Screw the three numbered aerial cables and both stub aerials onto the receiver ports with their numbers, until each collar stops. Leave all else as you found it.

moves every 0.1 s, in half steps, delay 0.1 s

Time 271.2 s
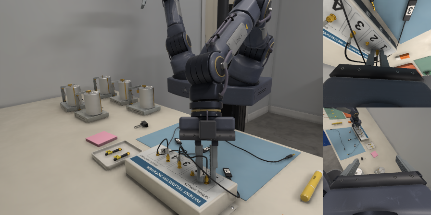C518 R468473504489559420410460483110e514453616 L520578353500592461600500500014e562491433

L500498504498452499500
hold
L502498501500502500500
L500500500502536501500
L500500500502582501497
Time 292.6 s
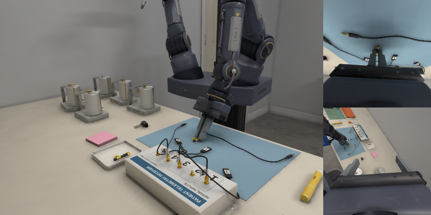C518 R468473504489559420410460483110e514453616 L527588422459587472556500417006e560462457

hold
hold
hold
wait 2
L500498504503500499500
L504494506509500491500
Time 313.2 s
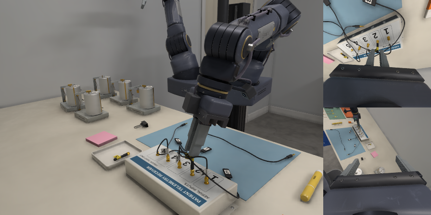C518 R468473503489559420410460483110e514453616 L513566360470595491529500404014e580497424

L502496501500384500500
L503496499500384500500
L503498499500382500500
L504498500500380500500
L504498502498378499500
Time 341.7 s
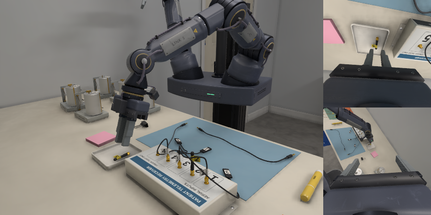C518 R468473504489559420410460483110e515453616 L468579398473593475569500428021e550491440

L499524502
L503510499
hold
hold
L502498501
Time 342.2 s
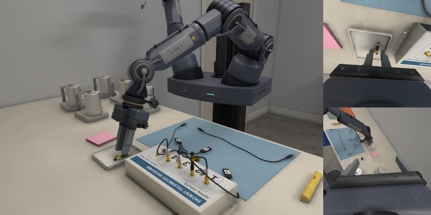C518 R468473504489559420410460483110e515453616 L468584398473593474568500427021e548494440

L502498501500500500496
L502506501
L501514503500502500500
L504516502
L502512501
L502506501
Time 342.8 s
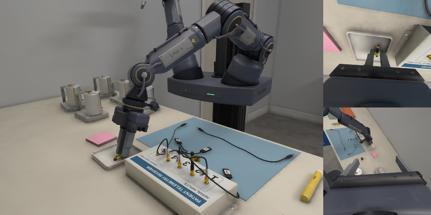C518 R468473504489559420410460483110e515453616 L468587398472593474568500427017e548496440

hold
L502498501500500500482
hold
hold
hold
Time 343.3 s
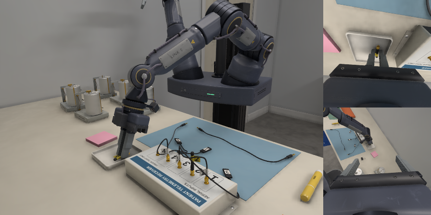C518 R468473504489559420410460483110e515453616 L468588398473593474568500427007e548496440

hold
hold
L502488501
L504474502500502500500
L507454504500506500500
L516442508500510500500
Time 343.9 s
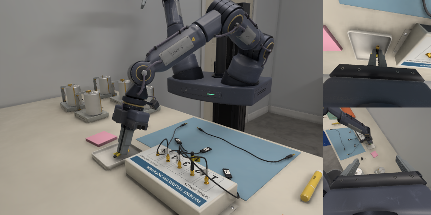C518 R468473504489559420410460483110e515453616 L468583399472593475566500425006e549493440

L539446519502514501500
L565456532502516501500
L587468541500520500500e582432491
L601478548500522500500
L605490549502522501500
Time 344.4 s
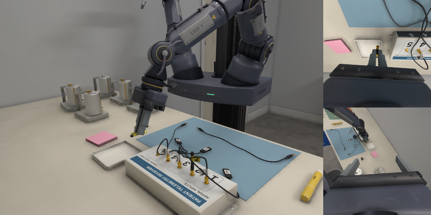C518 R468473504489559420410460483110e515453616 L483573406468592479555500417006e563479439

L605500549501522498500
L605514549501520498500
L604526547501518498500
L601534545502518501500
L596538545500516500500
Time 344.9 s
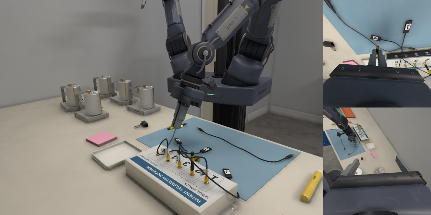C518 R468473504489559420410460483110e514453616 L510576418465593485539500408006e583466441

L575540537501512498500
L551540527501510498500
L527538513
L509530504
L504520502
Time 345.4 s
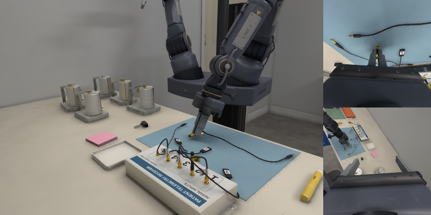C518 R468473504489559420410460483110e514453616 L525586425464593489530500405006e587465441

L502508501
L502502501
hold
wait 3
L501500503500500500514
hold
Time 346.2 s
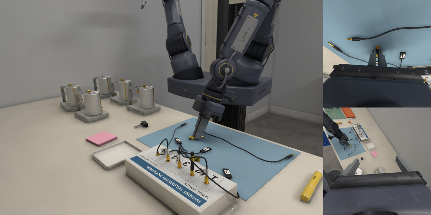C518 R468473504489559420410460483110e514453616 L525588425464593488531500405006e584466441

hold
hold
hold
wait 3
L504496502502500496500
L507492504503500488500
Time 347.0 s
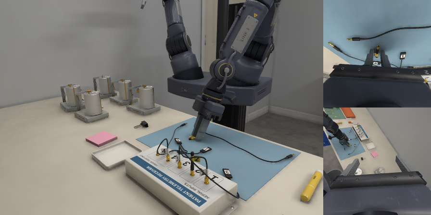C518 R468473504489559420410460483110e514453616 L525588425465593489531500405020e584466441

L511488501509500473500
L511486501515500456500
L510488503519500443500
L505490504521500435500e428546483
L502494505523500431500e405564485
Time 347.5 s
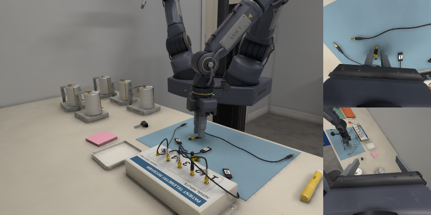C518 R468473504489559420410460483110e514453616 L527586425499600500531500405020e583470437

L501496503525500427500
L504496502522500428500
L504494502522502428500
L502496501520502436500
L501498503515500452500
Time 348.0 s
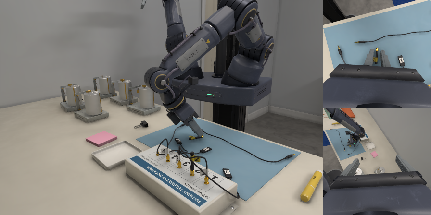C518 R468473504489559420410460483110e515453616 L527584426559578520530501405020e556491436

L502498501509500469500
L504498500503500486500
hold
hold
hold
L502506501
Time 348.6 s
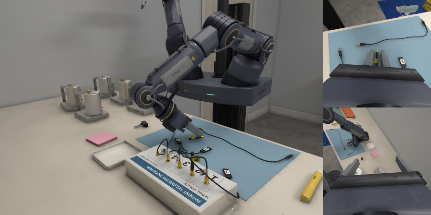C518 R468473504489559420410460483110e515453616 L528584426573564524531500405020e545505439

L503510499
L504512500
L502510501
L502508501
L502506501
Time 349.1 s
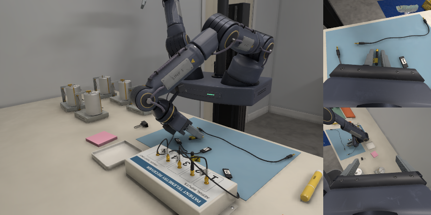C518 R468473504489559420410460483110e515453616 L528587426573564524531500405020e545506439

L502504501
hold
L502502501500502500480
hold
L502502501499500502500
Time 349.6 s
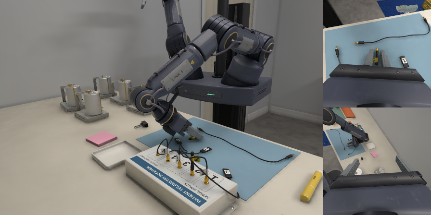C518 R468473504489559420410460483110e515453616 L528587426573564523530500405020e545507439

hold
hold
hold
hold
hold
L503490499498500504500
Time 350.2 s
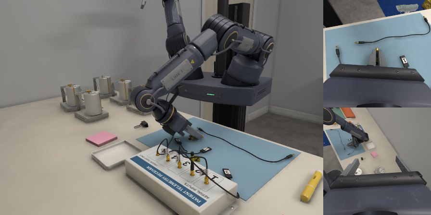C518 R468473504489559420410460483110e514453616 L528587426573565523531500405006e545507439

L503476499497500510500
L502456501494500517500
L500442500491498522500
L494440490484490528500
L487448480479484530500e555430496
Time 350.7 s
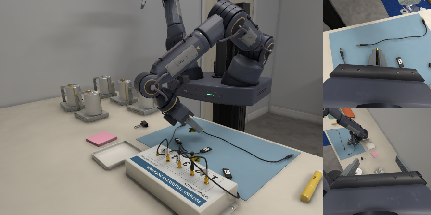C518 R468473504489559420410460483110e515453616 L527580426565573521531499405006e551494439

L481460471473478531500
L477466460470472534500
L475472456467468535500
L474472458467468535500
L474472458464468536500
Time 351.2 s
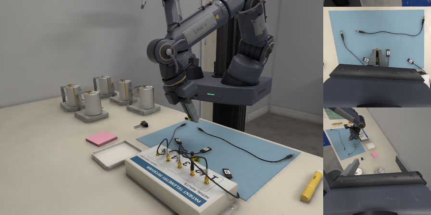C518 R468473504489559420410460483110e515453616 L522569417537592510552489416006e564478439

L476474459464468536500
L476474459467470535500
L475472456467470535500
L474472458465468534500
L473474460464468536500
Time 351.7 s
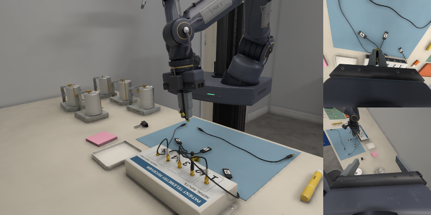C518 R468473504489559420410460483110e515453616 L515562406505599486578487439006e573466444

L471480459465470534500
L467488457467474531500
L457504452466480528500
L449520450467488522500e437518516
L447536454471494515500
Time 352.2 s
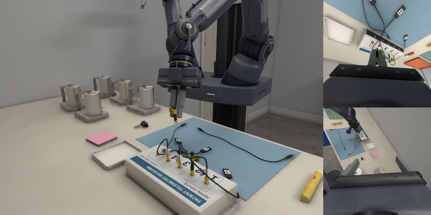C518 R468473504489559420410460483110e514453616 L505559394484588455593498464006e570461451

L451544458475498510500
L465544472483500507500
L481536484489502504500
L494524495
L500514500
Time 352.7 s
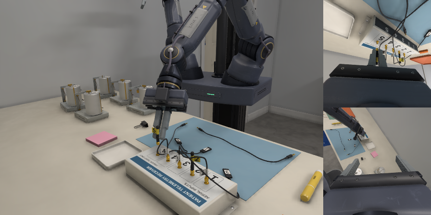C518 R468473504489559420410460483110e515453616 L495569385478577440594500466006e553470454

hold
hold
L502500501
hold
L503500499
